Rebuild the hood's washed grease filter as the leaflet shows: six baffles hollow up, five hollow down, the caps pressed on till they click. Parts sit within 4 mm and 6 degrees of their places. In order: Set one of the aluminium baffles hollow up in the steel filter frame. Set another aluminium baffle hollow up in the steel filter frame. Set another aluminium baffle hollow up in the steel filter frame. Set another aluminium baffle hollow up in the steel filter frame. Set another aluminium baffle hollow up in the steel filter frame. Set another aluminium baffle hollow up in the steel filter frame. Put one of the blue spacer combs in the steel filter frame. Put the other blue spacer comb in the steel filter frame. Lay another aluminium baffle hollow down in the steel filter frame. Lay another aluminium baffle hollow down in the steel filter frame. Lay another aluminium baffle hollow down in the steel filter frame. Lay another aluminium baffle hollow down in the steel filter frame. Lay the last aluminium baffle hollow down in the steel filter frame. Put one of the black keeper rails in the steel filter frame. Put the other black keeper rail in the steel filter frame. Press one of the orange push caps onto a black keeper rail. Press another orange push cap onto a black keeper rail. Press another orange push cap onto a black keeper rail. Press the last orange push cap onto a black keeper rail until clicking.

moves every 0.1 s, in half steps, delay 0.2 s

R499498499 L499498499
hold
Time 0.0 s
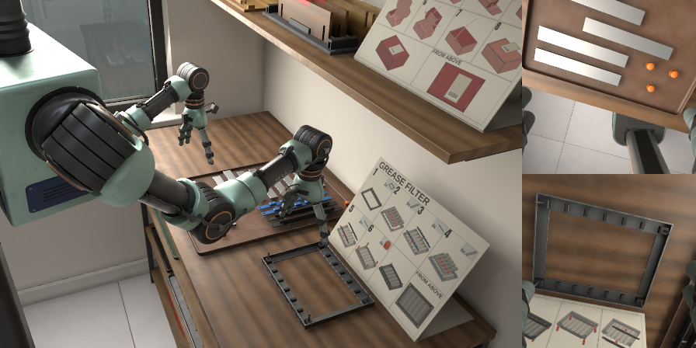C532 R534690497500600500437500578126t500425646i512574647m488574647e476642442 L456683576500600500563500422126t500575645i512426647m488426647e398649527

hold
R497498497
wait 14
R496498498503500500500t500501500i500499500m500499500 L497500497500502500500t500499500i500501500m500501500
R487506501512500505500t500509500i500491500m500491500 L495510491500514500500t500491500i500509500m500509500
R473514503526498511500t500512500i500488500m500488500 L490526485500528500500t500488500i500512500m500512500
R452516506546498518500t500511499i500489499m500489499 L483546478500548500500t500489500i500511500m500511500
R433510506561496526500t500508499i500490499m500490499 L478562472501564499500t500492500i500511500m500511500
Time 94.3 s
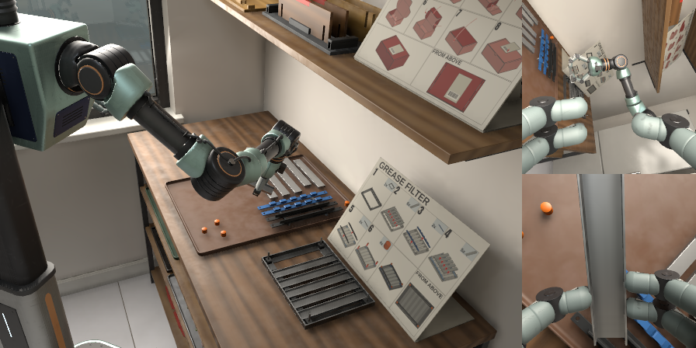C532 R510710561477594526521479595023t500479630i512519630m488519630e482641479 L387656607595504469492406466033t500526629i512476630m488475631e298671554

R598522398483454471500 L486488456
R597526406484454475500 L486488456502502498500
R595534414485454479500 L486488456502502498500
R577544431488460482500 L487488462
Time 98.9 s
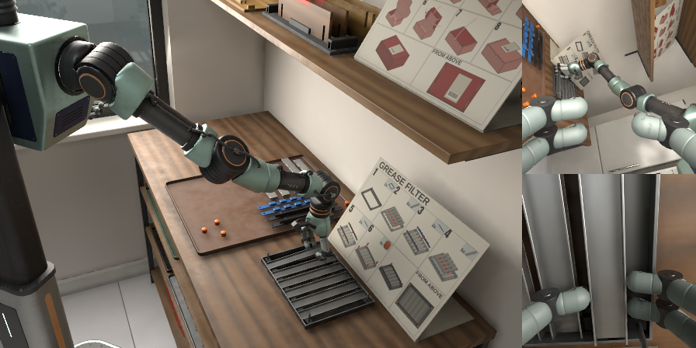C532 R547739525497600500459499591029t500476629i512522631m488522630e483644497 L382652591595502468489408463033t500526629i512476630m488475631e289670542

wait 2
R498496498
hold
R498486498t500499501
R498472498
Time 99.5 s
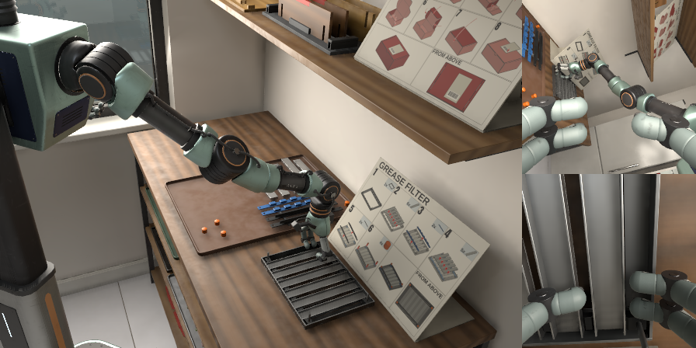C532 R547738524498600500459499591034t500473629i512524630m488524630e483644496 L382652591595502467489408463033t500526629i512476630m488475631e289670542

R498448502t500501500i500501500
R498422511m500501500
R499408539501496496500t500502499
R498416580503494493500
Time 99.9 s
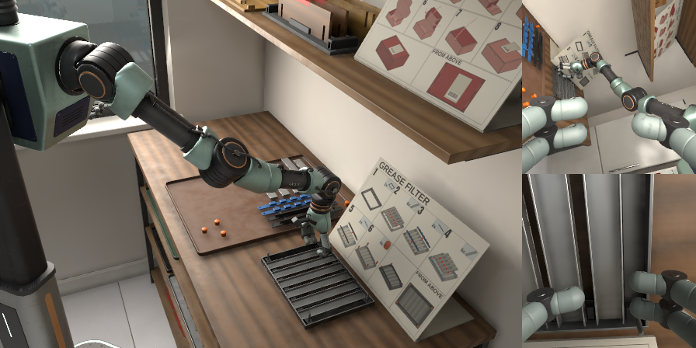C532 R547733525498600500459499591034t500472630i512524630m488524630e483643491 L382652591595502467489408463033t500526629i512476630m488475631e290670542

R496430616505496493500
R492438635505498495500
R485444639505500497500
R476446639506504499500
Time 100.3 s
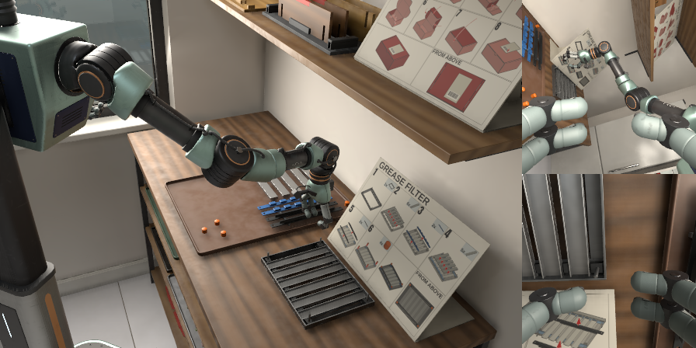C532 R547716539502600501457499590033t500474629i512524630m488524630e485640490 L382652590595502468489408463033t500526629i512476630m488475631e289670542

R465444633504504501500
R454442632501504504500
R454450611499504506500
R460460585497504505500
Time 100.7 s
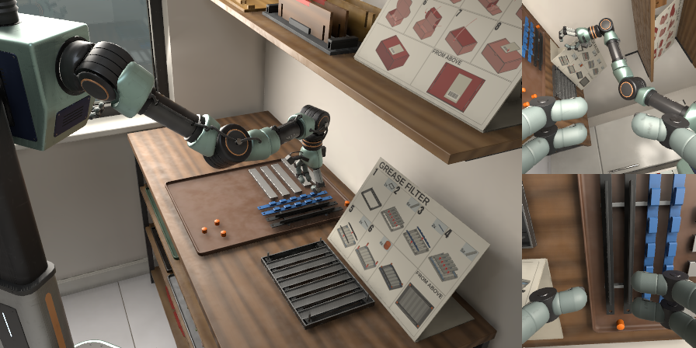C532 R543705569503600505458497591033t500474629i512524630m488524630e483642512 L382652591595502468489408463033t500526629i512476630m488475631e289670542

R474476549497502503500
R488488519
hold
hold
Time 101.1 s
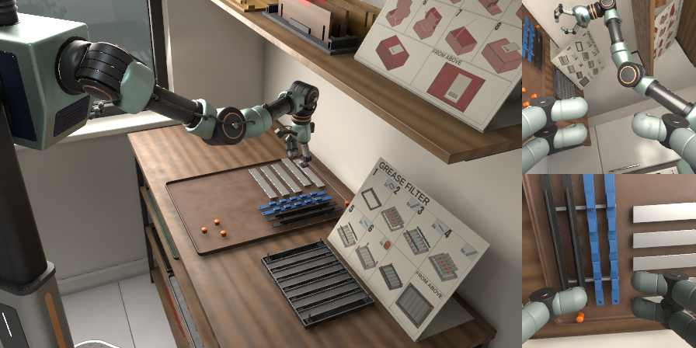C532 R535697588499600503461497592033t500474629i512524630m488525630e479638529 L382652591595502468489408463033t500526629i512476630m488475631e289670542

hold
hold
R498498498
hold
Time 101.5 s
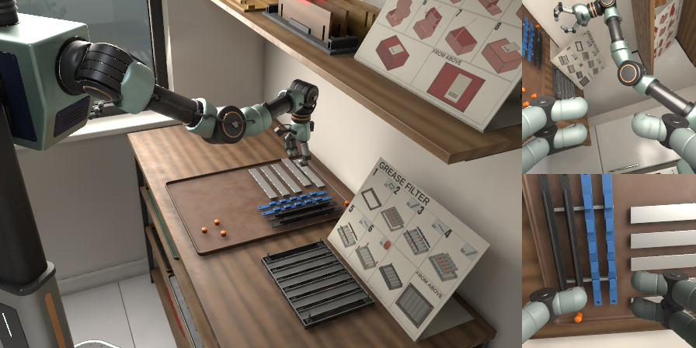C532 R535697588499600503460497592033t500474629i512524630m488525630e479638529 L382652590595502467489408463033t500526629i512476630m488475631e289670542

hold
hold
R497498497t500498502i500502502m500502502
Rt500489510i500512511m500512511
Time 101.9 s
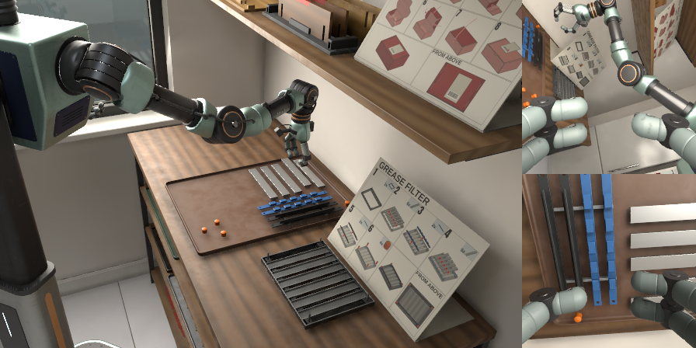C532 R535697588499600503460497592033t500474629i512524630m488525630e479638529 L382652591595502467489408463033t500526629i512476630m488475631e289670542

Rt500470517i500530517m500530517
Rt500461514i500537514m500537514
Rt500465506i500531506m500531506
Ri500517500
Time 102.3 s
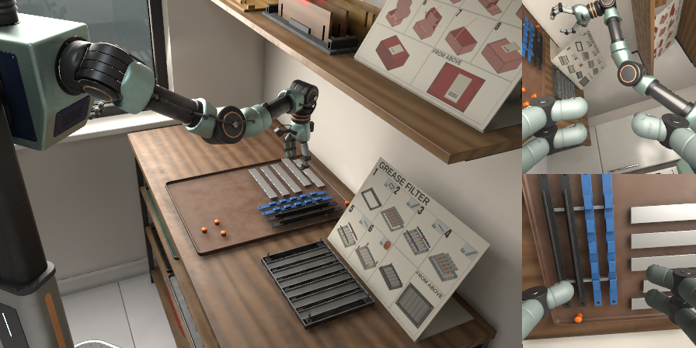C532 R535697588499600503460497592075t500454644i512546645m488546645e479638529 L382652591595502467489408463033t500526629i512476630m488475631e289670542

Rt500491498i500511498m500511498
hold
Ri500504499m500504499
R498496498t500508500i500491500m500492500
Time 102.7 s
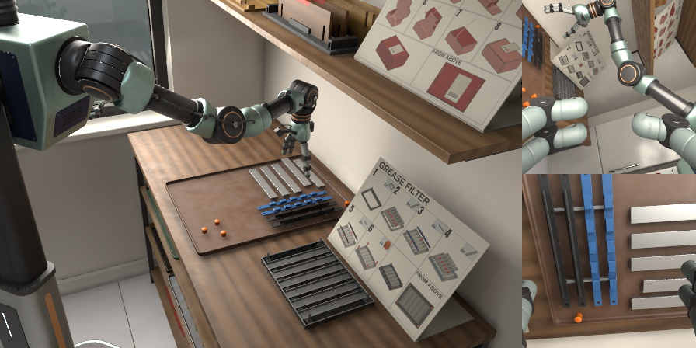C532 R535697588499600503460497592126t500426646i512572647m488572647e479638529 L382652591595502467489408463033t500526629i512476630m488475631e289670542

R498494498t500512500i500488500m500488500
Rt500512500i500489500m500489500
Rt500508499i500490499m500490499
Rt500506500i500489500m500489500
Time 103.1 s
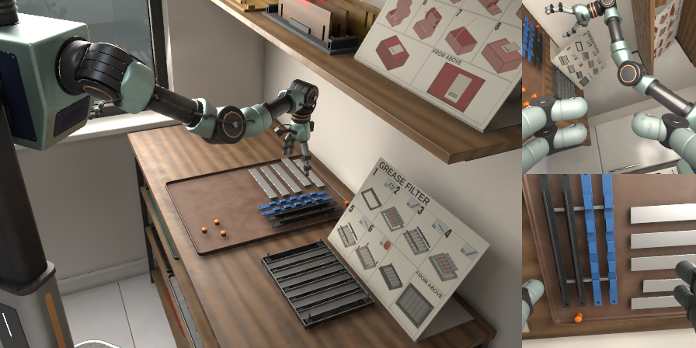C532 R535697588499600503460497592111t500435646i512563647m488563647e479638529 L382652591595502467489408463033t500526629i512476630m488475631e289670542

Rt500505500i500489500m500489500
Rt500506500i500488500m500488500
Rt500507500i500488500m500488500
Rt500508500i500488500m500488500
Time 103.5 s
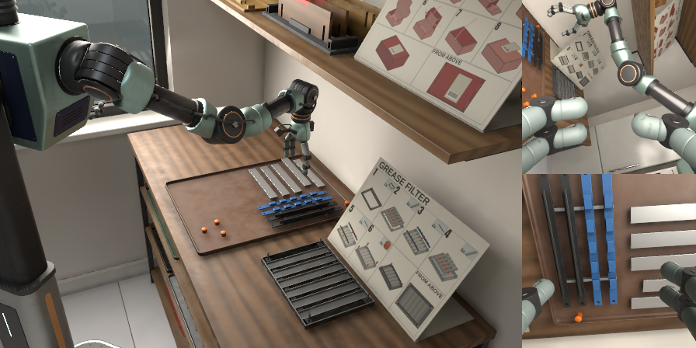C532 R535697588499600503460497592090t500443646i512551647m488551647e479638529 L382652591595502467489408463033t500526629i512476630m488475631e289670542

Rt500508500i500488500m500488500
Rt500509500i500488500m500488500 L498500498
R498504498t500509500i500488500m500488500e500506502 L498508498e503510503
R498520498t500509500i500488500m500488500e500520502 L498522498e503524503
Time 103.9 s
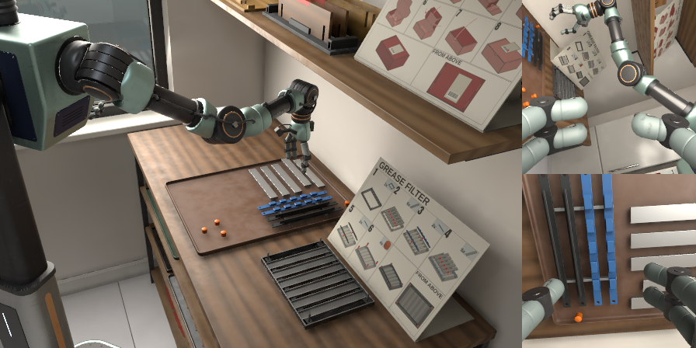C532 R535697588499600503460497592067t500453646i512536647m488536647e479638529 L382652591595502467489408463033t500526629i512476630m488475631e289670542

R498536498t500511500i500488500m500488500e500534502 L498536498e502538502
R498548498t500512500i500494500m500495500e499542504 L498548498e504544499
R498550498t500513500i500494500m500494500e499542504 L498552498e504546499
R498546498t500513500e499542504 L498548498e504544499
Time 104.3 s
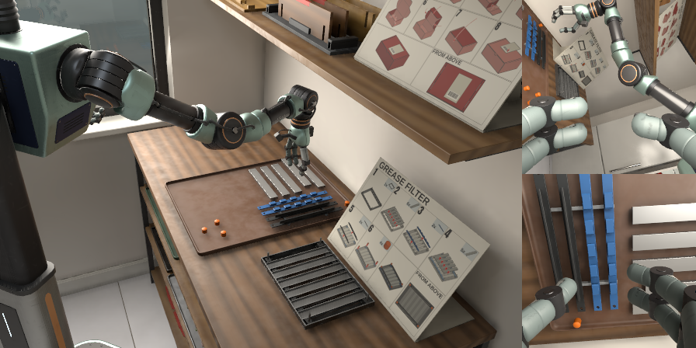C532 R535703588499600503460497592040t500465646i512522647m488522647e479642529 L382658591595502467489408463033t500526629i512476630m488475631e290674542

R498540498t500502499i500497499m500497499e500540502 L497540497e502542502
R497540497t500505498i500494498m500494498e500540502 L497542497e502544502
R497538497t500509496i500492497m500491497e500540502 L498540498e503544503
R498538498t500504501i500501501m500500501e500540502 L498540498e503544503
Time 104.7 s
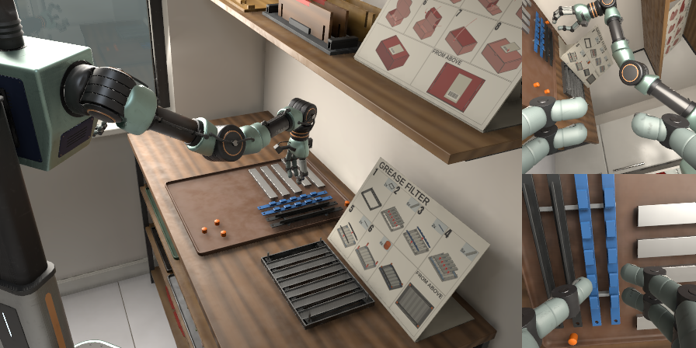C532 R535713588499600503460497592025t500476646i512518646m488518646e479651530 L382668591595502467489408463033t500526629i512476630m488475631e290683541

R498538498t500502501e500540502 L498538498e501542504
R498532498t500500501i500501501m500501501e502540502 L498532498e499542506
R498516498t500500501i500502500m500502500e502530502 L498518498e500532508
hold
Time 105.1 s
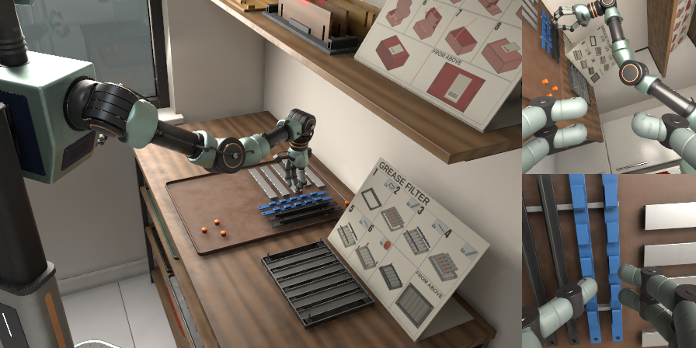C532 R535722588499600503460497592018t500481645i512516647m488516646e479660529 L382677591595502467489408463033t500526629i512476630m488475631e290692541

hold
hold
hold
R498502498
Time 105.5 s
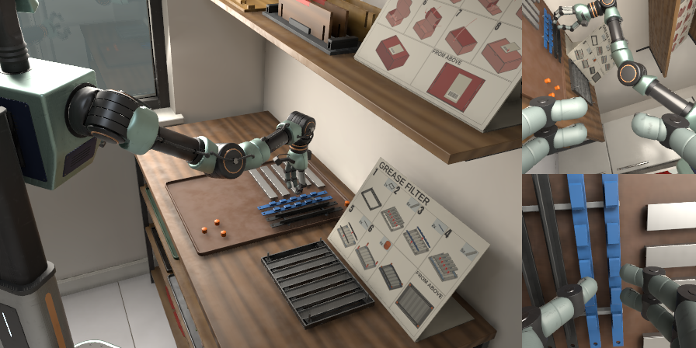C532 R535723588499600503460497592019t500481646i512517646m488517646e479664529 L382678591595502467489408463033t500526629i512476630m488475631e289696542

R497518503
R494534510
R494540510500498502500
R495536507
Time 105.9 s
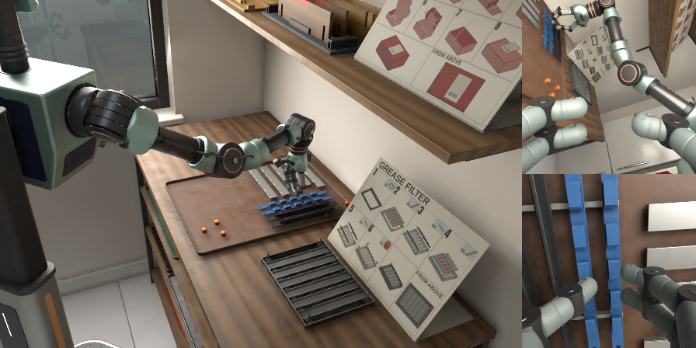C532 R535726588499600503460497592020t500481646i512518646m488517646e479664530 L382678591595502467489408463033t500526629i512476630m488475631e290696542

R496528501
R498518498
R497508497
hold
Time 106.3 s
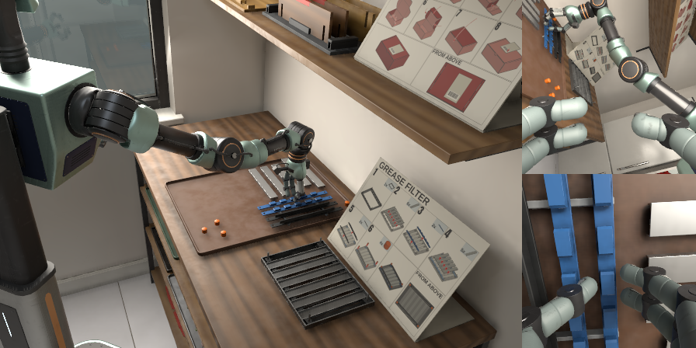C532 R534733590498600503460496591019t500481646i512518646m488517646e478662534 L382678591595502468489408463033t500526629i512476630m488475631e290696542

hold
R498498498
Rt500505499i500496500m500497500
Rt500506499m500496500
Rt500506499i500496500m500496500 L498498498
R498496498502502498500t500505500i500496500m500496500
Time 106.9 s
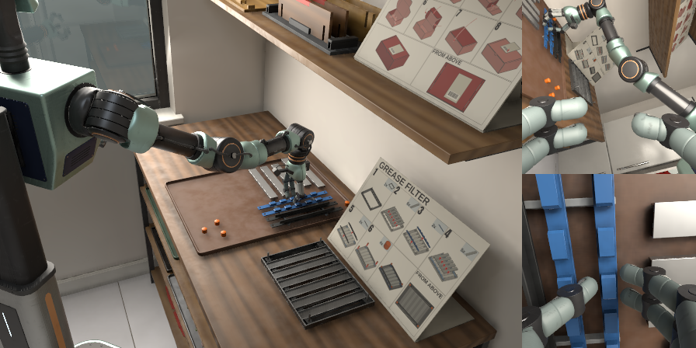C532 R534734590498600503460496591018t500482646i512517646m488517646e478662534 L382678591595502467489408463033t500526629i512476630m488475631e289696542

Rt500499500i500495500m500496500
Rt500501499i500499499m500499499
Rt500505497i500497498m500497498
Rt500510496i500496498m500495498
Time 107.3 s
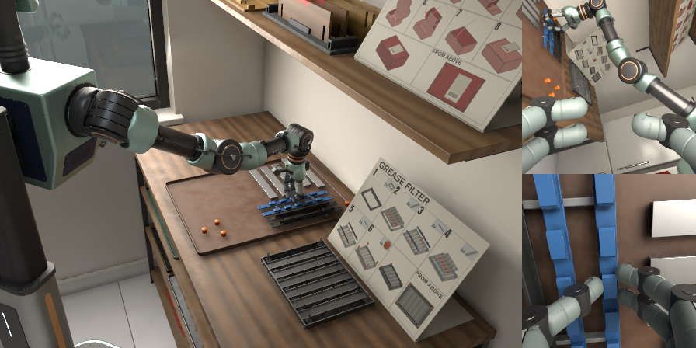C532 R534734590499600504460496592010t500486646i512513647m488513647e478663533 L382678591595502467489408463033t500526629i512476630m488475631e289696542

Rt500510496i500494498m500494498
R498494498
R498486498t500508497
R499462494500502500500
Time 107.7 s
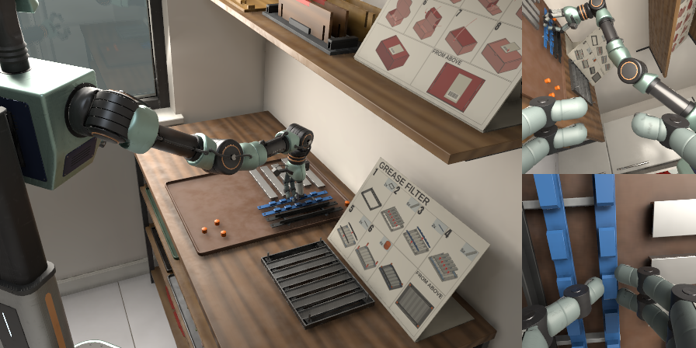C532 R534734590499600504460496592008t500488644i512513646m488513646e478663533 L382678591595502467489408463033t500526629i512476630m488475631e289696542

R505438485500508498500
R518424453499528496500
R527420422499546494500
R522420400496558491500
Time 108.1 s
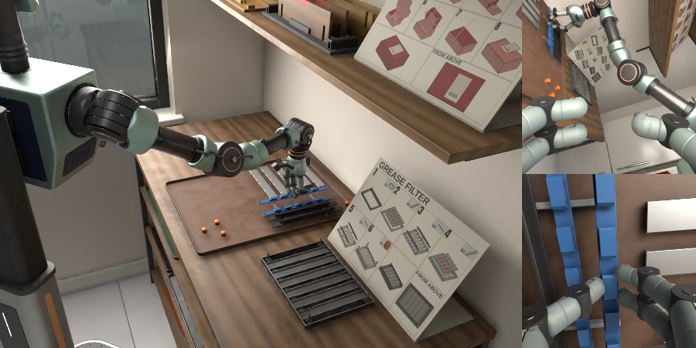C532 R535727589500600504463497593008t500488645i512513646m488513646e479664530 L382678591595502467489408463033t500526629i512476630m488475631e289696542

R512420393493562489500
R493428397491558490500
R481440400491554490500
R489488400492550500500
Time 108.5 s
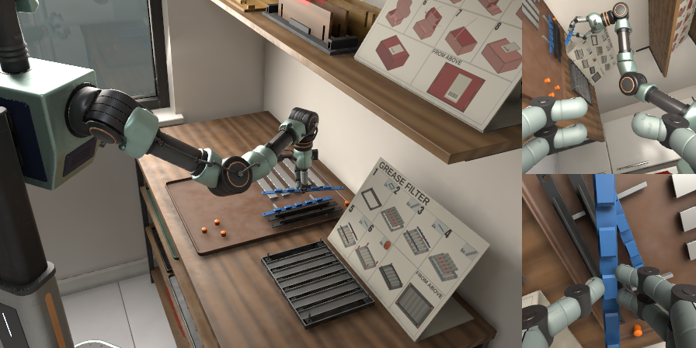C532 R540711570507600500500500600008t500488645i512513646m488513646e485666510 L382678590595502467489408463033t500526629i512476630m488475631e289696542

R511538397496548511500
R534570390504554516500
R549578382507558515500
R560564377508560508500
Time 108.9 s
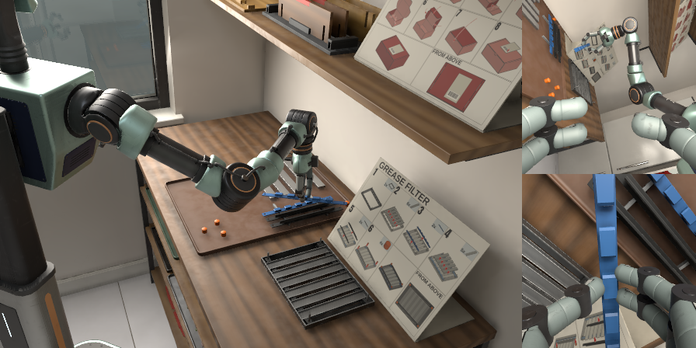C532 R539708549507599492535505593008t500488645i512513646m488513646e490658489 L382678591595502467489408463033t500526629i512476630m488475631e290696542

R567546374509564502500
R574526374509566496500
R572512385510560490500
R558508413506546488500
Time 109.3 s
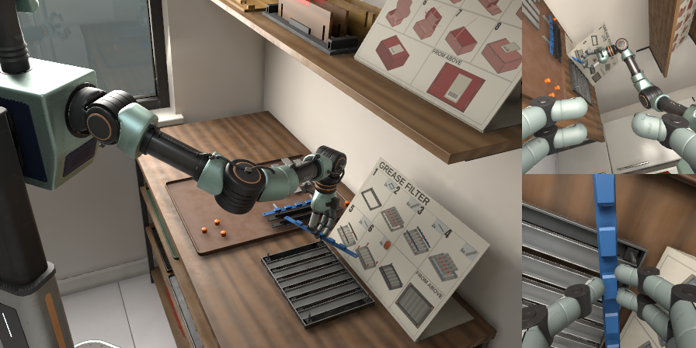C532 R551723524497600497572504569008t500488645i512513646m488513646e493648476 L382678591595502467489408463033t500526629i512476630m488475631e290696542

R532508452503526493500
R512506481
R501502494500502498500
hold
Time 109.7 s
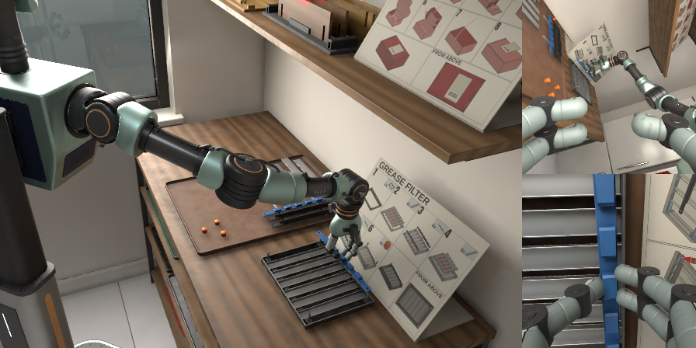C532 R564726505503600502591497541008t500488645i512513646m488513646e493643472 L382678590595502468489408463033t500526629i512476630m488475631e289696542

R496496499
hold
hold
R498496500
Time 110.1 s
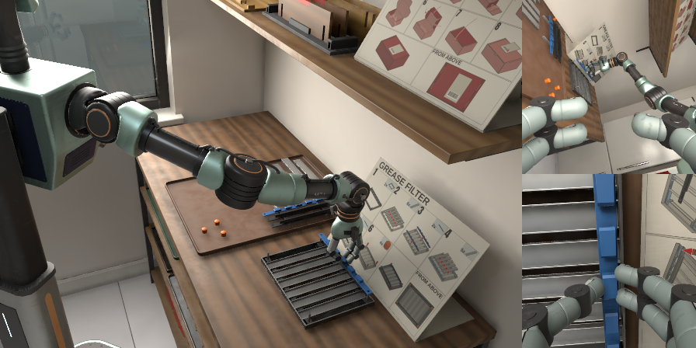C532 R564726505503600502591496540008t500488645i512513646m488513646e493643472 L382678591595502467489408463033t500526629i512476630m488475631e289696542

hold
R496496501
R496496499
hold
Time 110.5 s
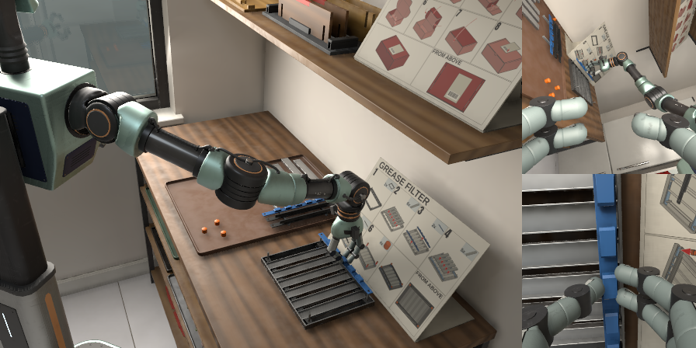C532 R564726506503600502591496541008t500488645i512513646m488513646e493643472 L382678591595502467489408463033t500526629i512476630m488475631e289696542

hold
R498498498
R498502498
R498506498
R498508498
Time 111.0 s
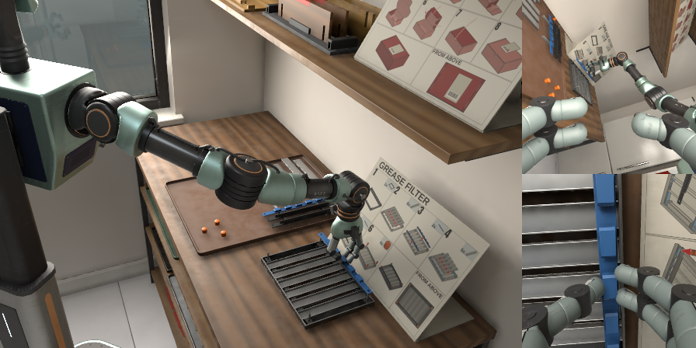C532 R564726506503600502591496541008t500488645i512513646m488513646e493643472 L382678591595502467489408463033t500526629i512476630m488475631e289696542

R496508501502498498500
R496508499
R498508498
R498508498
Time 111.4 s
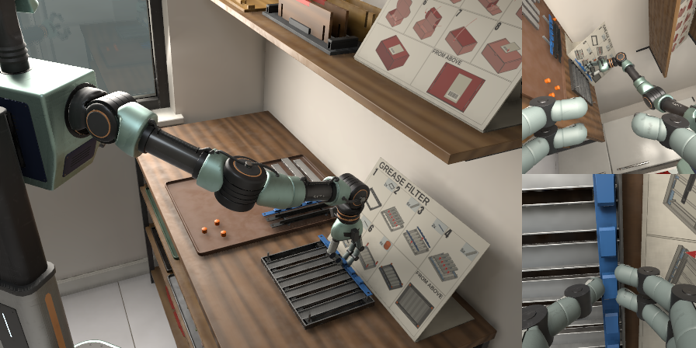C532 R564728506504600502591496541008t500488645i512513646m488513646e493645473 L382678591595502468489408463033t500526629i512476630m488475631e289696542

R498508498
R498510498
R496510501
R496508499
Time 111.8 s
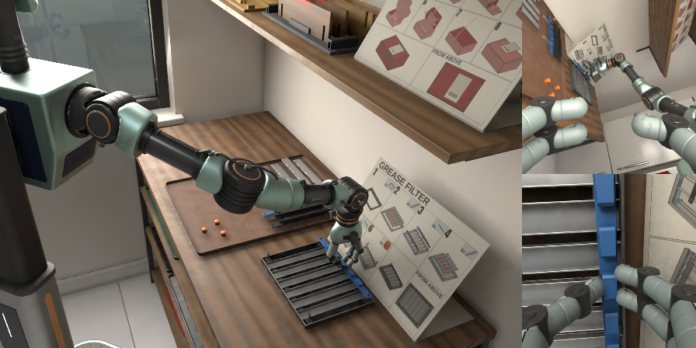C532 R564730505504600502591495541008t500488645i512513646m488513646e492647474 L382678591595502467489408463033t500526629i512476630m488475631e289696542

R498508498
R498508498
Rt500507497i500493497m500493497
hold
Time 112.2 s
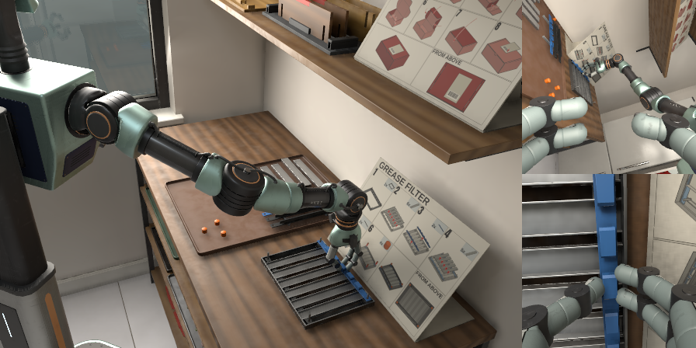C532 R564733506504600502591495541008t500488645i512513646m488513646e492650475 L382678591595502467489408463033t500526629i512476630m488475631e289696542

hold
Rt500505498i500495498m500495498
Rt500502500i500499500m500499500
Rt500499500i500501500m500501500
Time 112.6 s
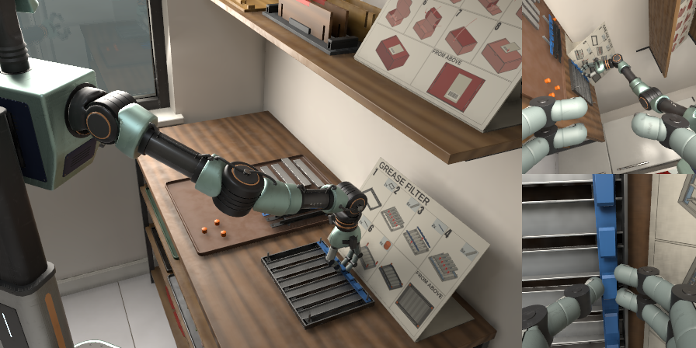C532 R564734506504600502591495541008t500488645i512513646m488513646e492650475 L382678591595502467489408463033t500526629i512476630m488475631e289696542

Rt500498500i500503500m500503500
Rt500497499i500503500m500503500
hold
Rt500498500
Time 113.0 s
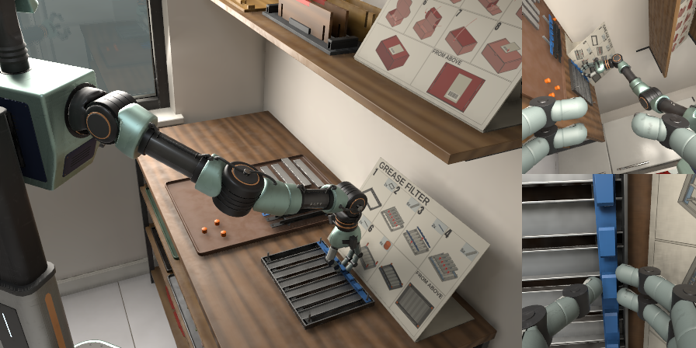C532 R564734505504600502591495541011t500486645i512514646m488514646e492650475 L382678591595502467489408463033t500526629i512476630m488475631e289696542

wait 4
R498496500
R498494500i500501500
R498486498
R498474500t500499500m500501500
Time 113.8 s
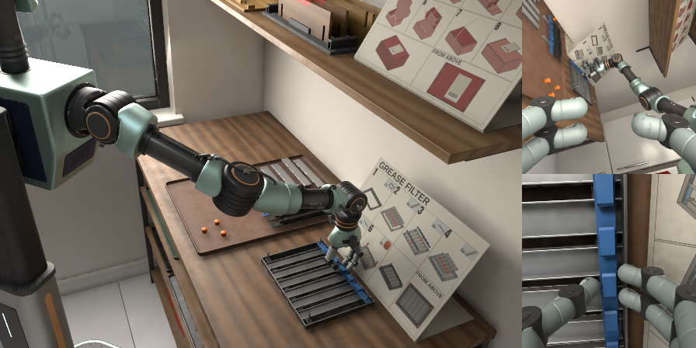C532 R564734506504600502591495541016t500483645i512516646m488516646e492650475 L382678591595502467489408463033t500526629i512476630m488475631e290696542

R496452511502496500500
R495436532506488499500t500498500i500501500
R492434572511474495500t500499501
R491446603515462493500
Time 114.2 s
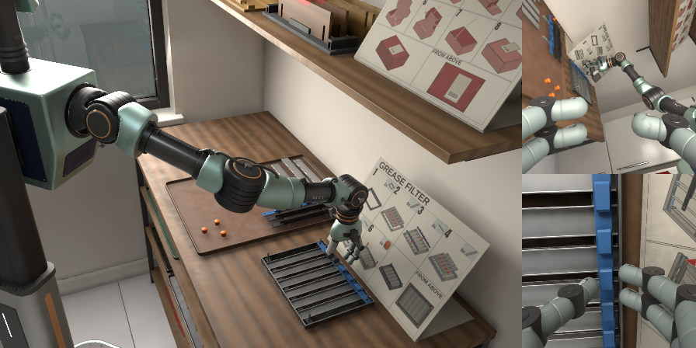C532 R564727508505600503590494543017t500483645i512517646m488517646e493645473 L382678591595502467489408463033t500526629i512476630m488475631e289696542

R494448608512454489500
R500450590505448487500
R509456537486444483500
R515462494470438478500
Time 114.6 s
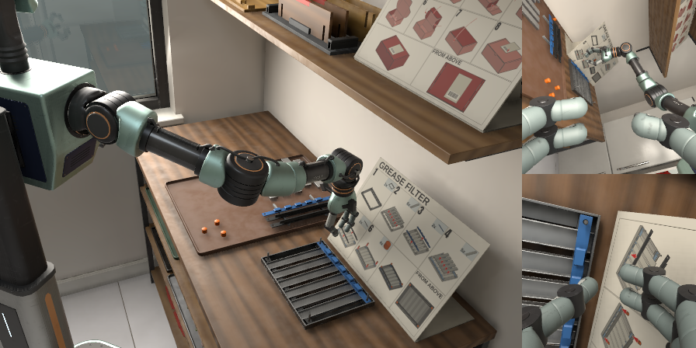C532 R563715528508599513574485566019t500482646i512517646m488517646e494642474 L382678591595502468489408463033t500526629i512476630m488475631e289696542

R515468486464434477500
R509476510469434482500
R491490560486442491500
R476502600500450498500
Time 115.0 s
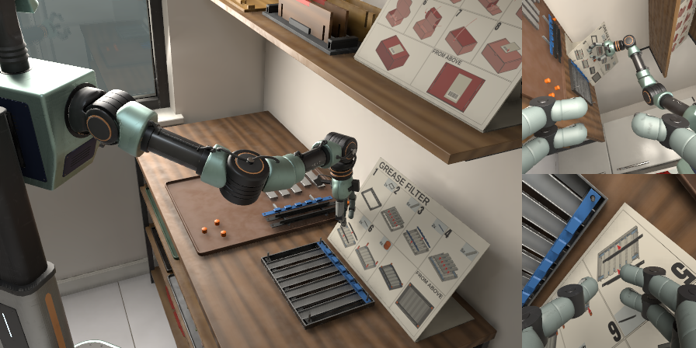C532 R567708529519598500534494594019t500482646i512517646m488517646e495644478 L382678590595502467489408463033t500526629i512476630m488475631e290696542

R461512624507456503500
R450518631506458507500
R440526623502460510500
R432532614499460513500
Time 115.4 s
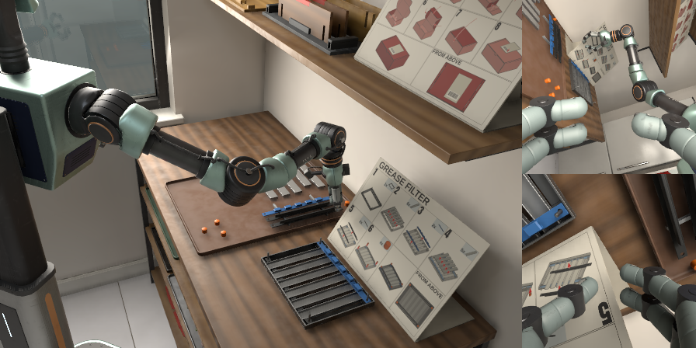C532 R562710551519598506499494600019t500482646i512517646m488517646e492655491 L382678591595502468489408463033t500526629i512476630m488475631e290696542

R422544600493460516500
R417548587490462519500
R428542564489470517500
R447526545492478512500
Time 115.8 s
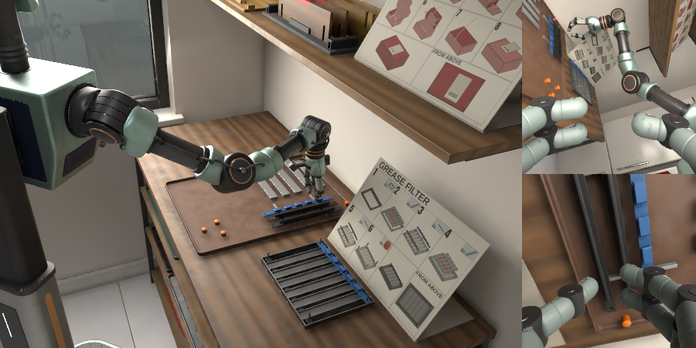C532 R547718574506600507471495596019t500482646i512517646m488517646e486663512 L382678591595502468489408463033t500526629i512476630m488475631e289696542

R472512519
hold
hold
hold
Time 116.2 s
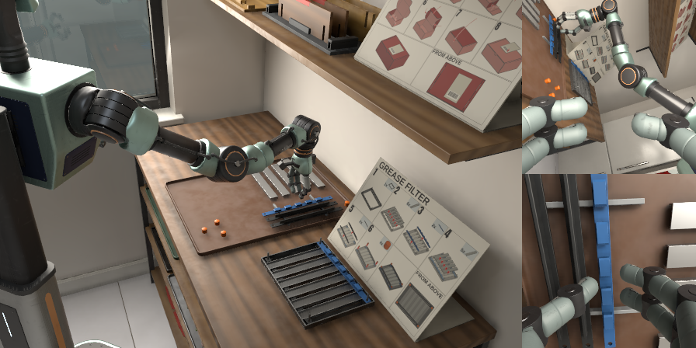C532 R538724582498600503459497591019t500482646i512517646m488517646e481664525 L382678591595502468489408463033t500526629i512476630m488475631e289696542

hold
R498500500
R498514498
R498532498
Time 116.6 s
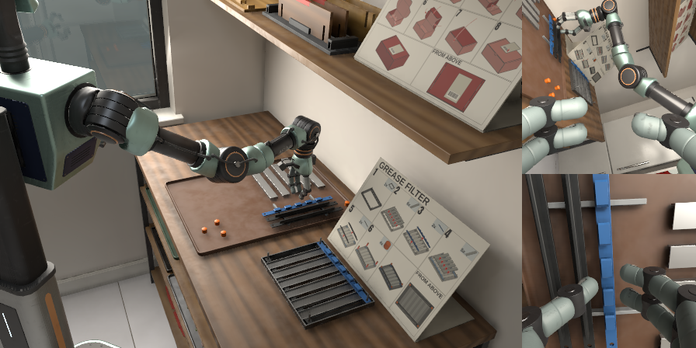C532 R538724582499600503459497591019t500482646i512517646m488517646e481664525 L382678591595502468489408463033t500526629i512476630m488475631e289696542

R497538497
R498534498
R498526498
R498516498
